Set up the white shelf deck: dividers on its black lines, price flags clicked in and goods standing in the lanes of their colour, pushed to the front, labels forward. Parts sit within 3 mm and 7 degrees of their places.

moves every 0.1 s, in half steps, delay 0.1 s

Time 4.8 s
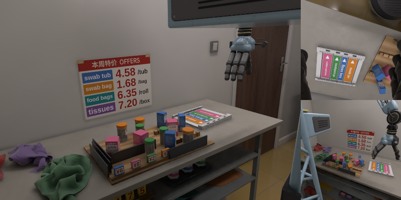C516 R607546513500600499432500427152t500408676i530590678m500590678r470590678e536389487

hold
R500498500t500503500i500497500m500497500r500497500
R500496500t500507500i500493500m500493500r500493500
Rt500510500i500490500m500490500r500490500
Rt500511500i500489500m500489500r500489500
Rt500509499i500489499m500489499r500489499
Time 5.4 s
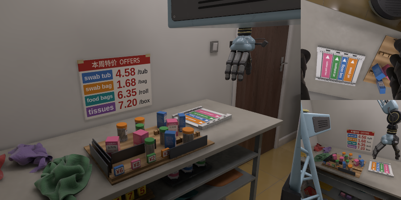C516 R607546513500600499432500427142t500416677i530581679m500581679r470581679e536389486

Rt500508499i500489499m500489499r500489499
Rt500506499i500490499m500490499r500490499
Rt500506500i500490500m500490500r500490500
Rt500507500i500489500m500489500r500489500 B499500496
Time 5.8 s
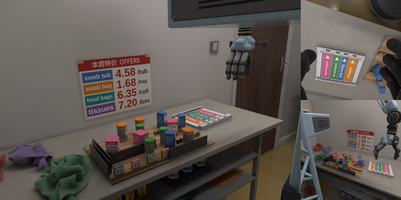C516 R607546513500600499432500427120t500425676i530568678m500568678r470568678e536389486

Rt500508500i500488501m500488501r500488501 B494500483
Rt500509500i500488500m500488500r500488500 B488500466
R506500496t500510500i500488500m500488500r500488500 B484501454
Rt500510500i500488500m500488500r500488500 B485501453
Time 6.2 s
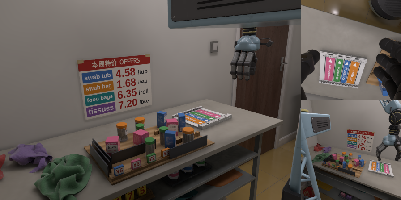C516 R618546508500600499427500432099t500433676i530555678m500555678r470555678e549389487

Rt500510500i500488500m500488500r500488500 B488500463
Rt500510500i500488500m500488500r500488500 B493500481
Rt500510500i500488500m500488500r500488500
R496498502t500510500i500488500m500488500r500488500
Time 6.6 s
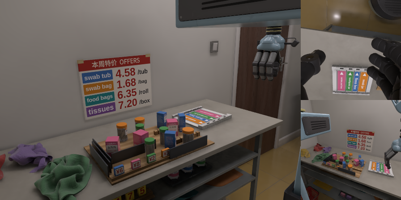C516 R634546501500600499421499438074t500443676i530541678m500541678r470541678e560389486

Rt500511500i500488500m500488500r500488500
R500500500t500512500i500488500m500488500r500488500
Rt500512500i500488500m500488500r500488500
Rt500512500i500489500m500489500r500489500
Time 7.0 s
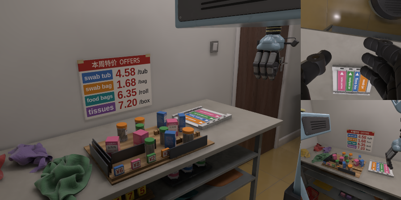C516 R633546501500600499421499438048t500455676i530527678m500527678r470527678e559389486

Rt500512500i500495500m500495500r500495500
Rt500512500i500495500m500495500r500495500
Rt500513500i500498500m500498500r500498500
Rt500513500i500498500m500498500r500498500
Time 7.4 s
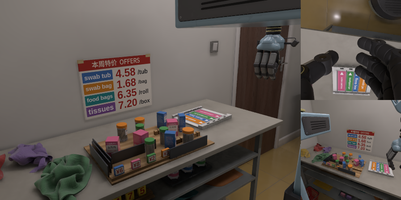C516 R633546501500600499421499438027t500468676i530519678m500519678r470519678e559389486

Rt500504498i500497499m500497499r500497499
Rt500511496i500493498m500493498r500493498
R500492500t500502500i500499500m500499500r500499500
R500470500t500503500i500499500m500499500r500499500
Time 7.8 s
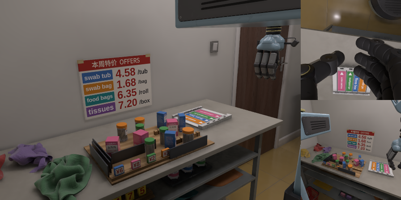C516 R633546501500600499421499438012t500479674i530515677m500515677r470515677e559389486

R498440498t500508498i500497499m500497499r500497499
R496406498t500499501i500503501m500503501r500503501
R490382497500498500500t500500501
R479372496500494500500i500504501m500504501r500504501
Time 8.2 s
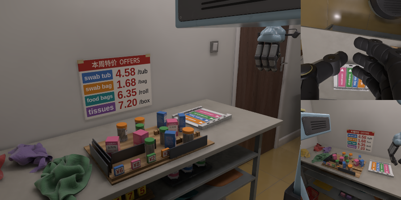C516 R633531501500600500421500438009t500482674i530515677m500515677r470515677e554376477

R465374494498490500500e441426424
R449378490498486500500e432430417
R432390488498484498500e433432409
R422414487498480498500
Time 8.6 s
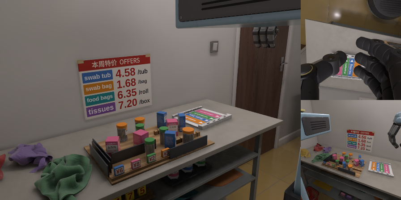C516 R624504499500600500427500432014t500480676i530517678m500517678r470517678e541360459

R416434485496478500500
R408452484496476500500
R398464486498474500500
R389476483498472500500
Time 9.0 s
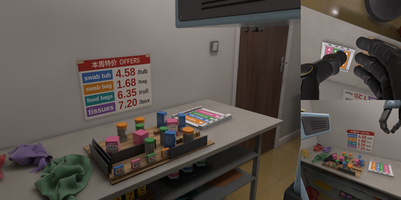C516 R606491496501600499439500421014t500480676i530517678m500517678r470517678e531350440

R385488479496470500500
R381496479496468500500
R379498480498468500500
R376498474498468500500
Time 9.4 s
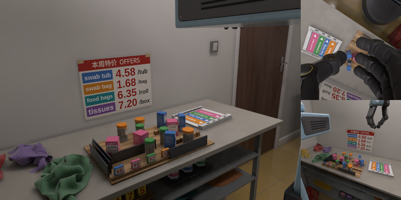C516 R581489492502600498458499409014t500480676i530517678m500517678r470517678e521345424

R376498470498468500500
R376498472496468502500
R376498470496468502500
R373498466498466502500
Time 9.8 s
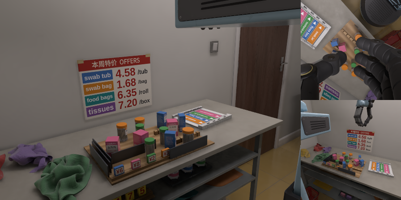C516 R555488486503600497481497402014t500480676i530517678m500517678r470517678e515343408

R373498460498466502500
R372496456496466500500
R374498456496466500500
R374498456496466502500
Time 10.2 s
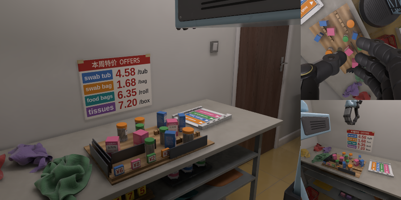C516 R528487477504600496506495400014t500480676i530517678m500517678r470517678e511342393

R376498454496466502500
R378498452496466502500
R376500452496466504500
R378500452496466504500
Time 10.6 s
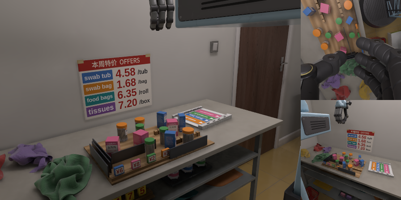C516 R502487467505600494531493405014t500480676i530517678m500517678r470517678e508343383

R386502455498468502500e467522457
R397506459498472502500e459528460
R420510469498480502500e469522477
R448512482498486502500
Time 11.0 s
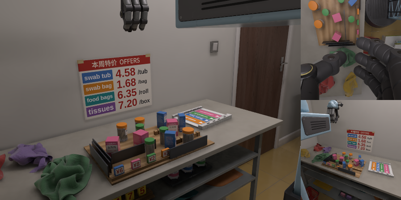C516 R478488458505600494551492414014t500480676i530517678m500517678r470517678e501348375

R479508494
R496502498498498502500
hold
hold
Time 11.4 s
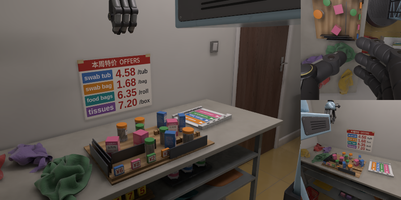C516 R474490456505600493555492417014t500480676i530517678m500517678r470517678e500348375

hold
hold
R502500502
hold
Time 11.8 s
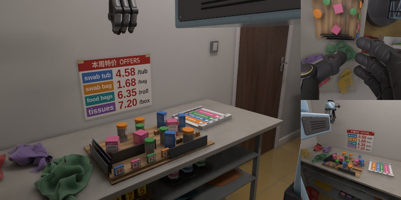C516 R474490456505600493555492417014t500480676i530517678m500517678r470517678e500348376

hold
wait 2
R500506500
R500512502e500512500
R500518502e502522498
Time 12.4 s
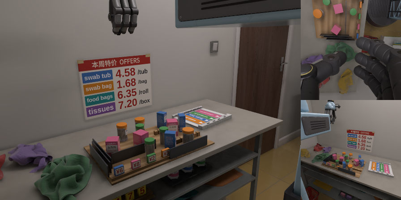C516 R474491456505600493555492417014t500480676i530517678m500517678r470517678e500349376

R500524500e504528498
R502530498e502530500
R502538500e500536500
R500544502e498542500
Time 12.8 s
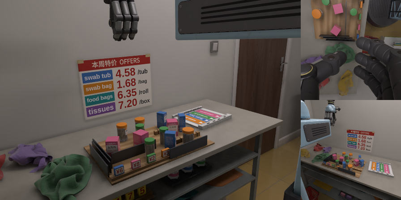C516 R474497456505600493555492417014t500480676i530517678m500517678r470517678e500356376

R500550500e496546502
R500552500e496546502
R500548500e498544500
R500544502e500544500
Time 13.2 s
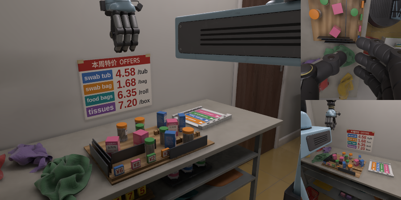C516 R474508456505600493555492417014t500480676i530517678m500517678r470517678e499366376

R500540500e502542498
R500540500e502542498
R500544500e500544500
R502546500e498544500
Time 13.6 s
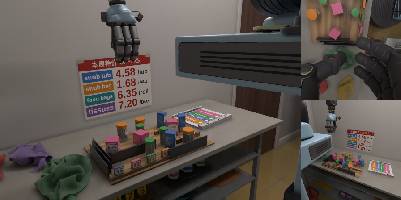C516 R474517456505600493555492417014t500480676i530517678m500517678r470517678e499375376

R502542500e500542500
R500538500e502540500
R500542500e500542500
R500542500e500542500
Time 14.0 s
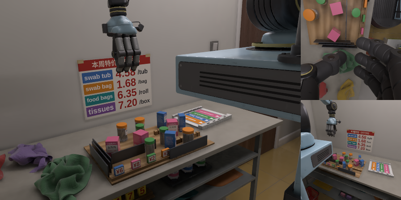C516 R474526456505600493555492417014t500480676i530517678m500517678r470517678e499384376

R500540502e502542500
R500542500e502542500
R502542500e500542500
R500542500e500542498
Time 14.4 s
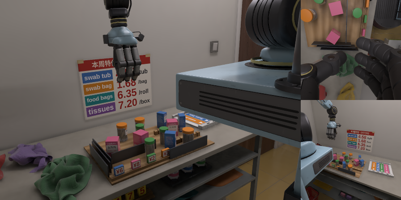C516 R474536456505600493555492417014t500480676i530517678m500517678r470517678e499393376

R500544500e500544500
R500544500e500544500
R500540500e502542500
R500542500e500542500
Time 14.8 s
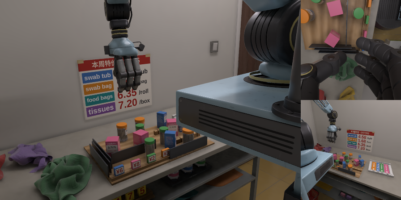C516 R474545456505600493555492417014t500480676i530517678m500517678r470517678e499403376

R502542500e500542500
R502542502e500542500
R500542500e500542500
R500542500e500542500
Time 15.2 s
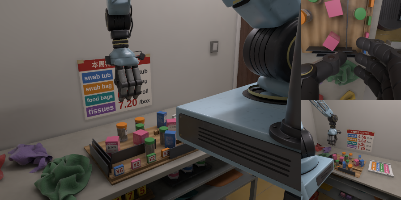C516 R474554456505600493555492417014t500480676i530517678m500517678r470517678e499412376

R500542500e500542500
R500542500e500542500
R500540500e502542498
R500542500e500544500
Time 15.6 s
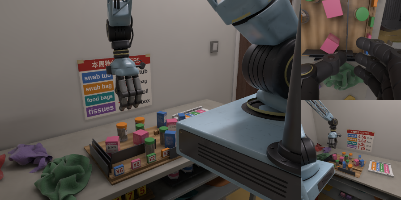C516 R474563456505600493555492417014t500480676i530517678m500517678r470517678e499421376

R500542500e500542500
R500542500e500540500
R502542500e500542500
R502542500e500542500
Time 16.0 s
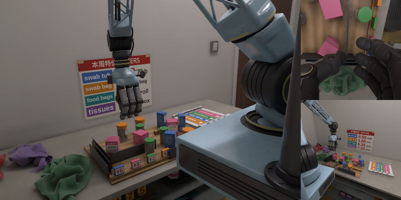C516 R474572456505600493555492417014t500480676i530517678m500517678r470517678e499430376

R500540500e502542500
R500542502e500542500
R500542502e500542500
R500542500e500542500
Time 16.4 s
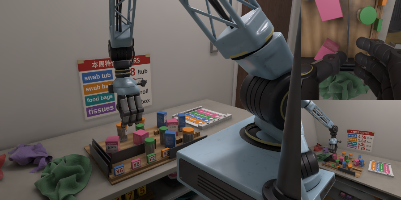C516 R474581457505600493555492417014t500480676i530517678m500517678r470517678e499439376

R500538500e502540498
R500532500e506538495
R500526500e507532495
R502518500e504522498
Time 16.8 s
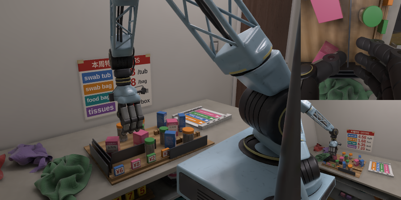C516 R474588457505600493555492417014t500480676i530517678m500517678r470517678e500447376

R502512500e500512500
hold
hold
hold
